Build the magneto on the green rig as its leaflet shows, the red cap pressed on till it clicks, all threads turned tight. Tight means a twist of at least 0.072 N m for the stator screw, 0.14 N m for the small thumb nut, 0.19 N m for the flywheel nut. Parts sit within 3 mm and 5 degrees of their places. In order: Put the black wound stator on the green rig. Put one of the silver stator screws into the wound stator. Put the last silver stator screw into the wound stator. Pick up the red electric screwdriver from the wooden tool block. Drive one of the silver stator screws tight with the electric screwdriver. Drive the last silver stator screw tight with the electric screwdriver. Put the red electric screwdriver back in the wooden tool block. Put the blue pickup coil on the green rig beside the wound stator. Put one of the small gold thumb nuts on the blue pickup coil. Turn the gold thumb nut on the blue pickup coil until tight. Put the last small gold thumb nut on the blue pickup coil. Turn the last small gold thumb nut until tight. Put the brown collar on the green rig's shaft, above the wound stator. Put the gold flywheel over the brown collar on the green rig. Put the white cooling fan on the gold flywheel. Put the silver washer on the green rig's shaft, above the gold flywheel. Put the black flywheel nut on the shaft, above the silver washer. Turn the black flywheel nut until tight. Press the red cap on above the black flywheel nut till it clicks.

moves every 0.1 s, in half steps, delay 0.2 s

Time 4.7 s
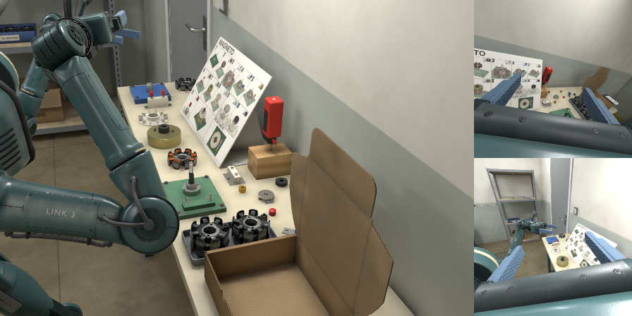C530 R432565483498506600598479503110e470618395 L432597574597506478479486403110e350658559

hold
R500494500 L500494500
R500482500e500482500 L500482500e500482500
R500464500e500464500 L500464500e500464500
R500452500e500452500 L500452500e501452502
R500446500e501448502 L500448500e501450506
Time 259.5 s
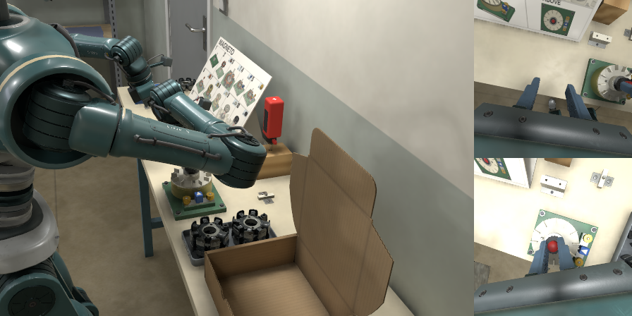C530 R476661515522594526575501434017e504614437 L454650555535593512533500406047e371608589

hold
hold
R502498499
R502494499
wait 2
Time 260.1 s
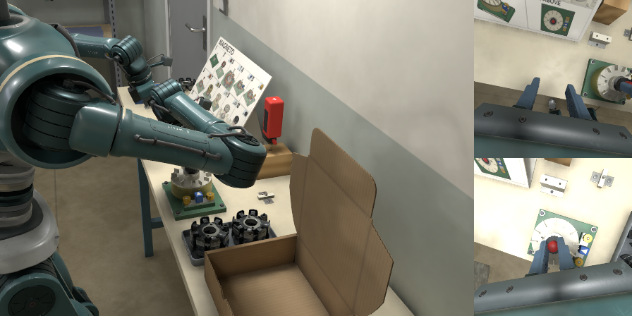C530 R476661515522594526575501434017e504614437 L454650555535593513533500406047e371608589

hold
hold
hold
R500500500
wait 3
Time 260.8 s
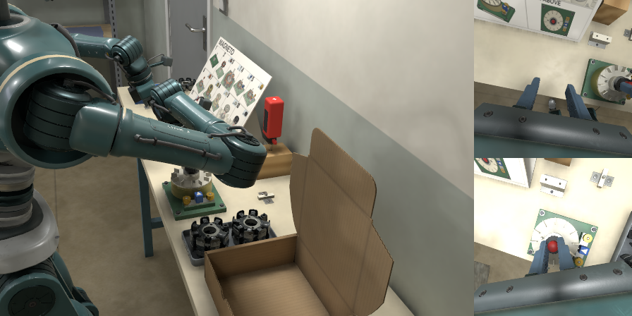C530 R476661515522594526575501434017e504614437 L454650555535593513533500406047e371607589

R500500500500500500511
hold
hold
hold
R500492500
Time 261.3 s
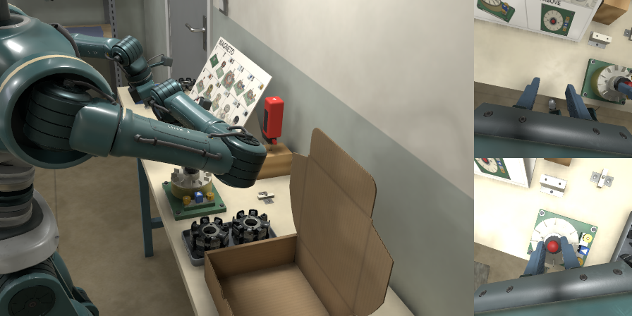C530 R476661515522594526575501434028e504614437 L454650555535593513533500406047e371608589

R502476499501500502500
R509464490
R524464470
R541470449502500499500
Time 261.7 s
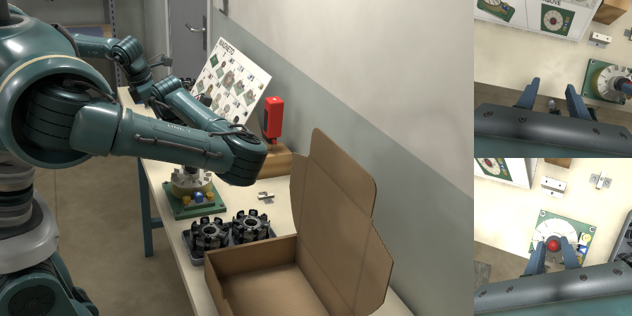C530 R477658515521594526575501434028e504613437 L454650555535593512533500406047e371608589

R556478429501500497500
R566484421503500497500
R568492420
R563496424
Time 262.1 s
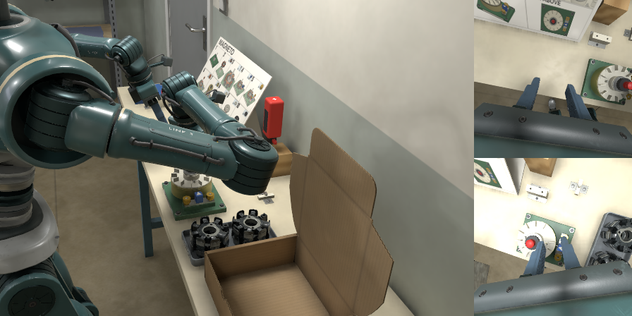C530 R486652503522594527575501434028e508609424 L454650555535593512533500406047e371607589

R556496434501500497500
R546496445
R536498458
R525500472
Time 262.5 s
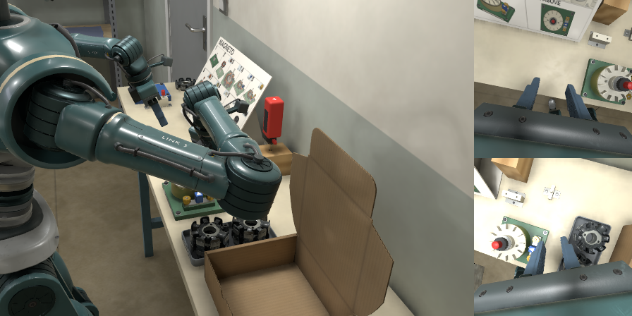C530 R499650488524593529575501434028e507605402 L454650555535593512533500406047e371607589

R511500486
hold
hold
hold
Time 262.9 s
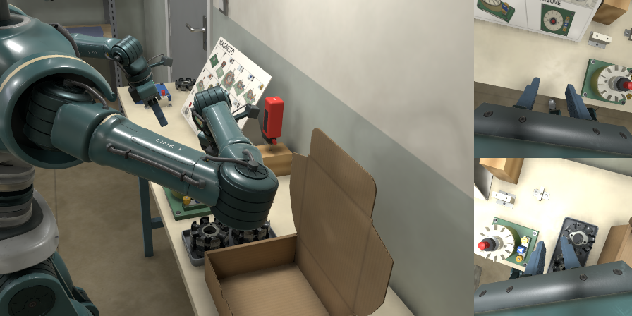C530 R503650482524593528576501434028e505602393 L454650555535593512533500406047e371608589

hold
hold
hold
hold
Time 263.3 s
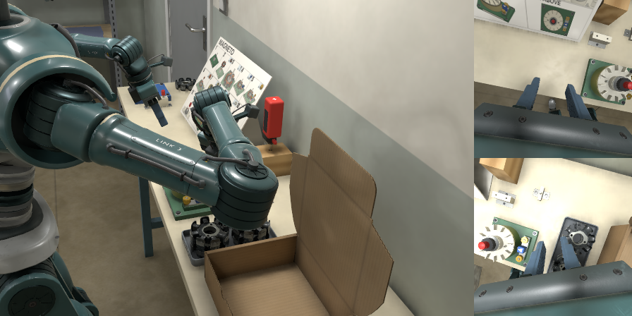C530 R503650482524593528575500434028e505603393 L454650555535593513533500406047e371608589

hold
hold
hold
hold
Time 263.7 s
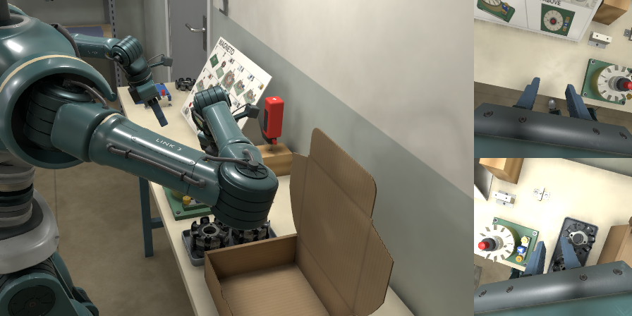C530 R503650482524593528575500434028e505603393 L454650555535593513533500406047e371607589

done
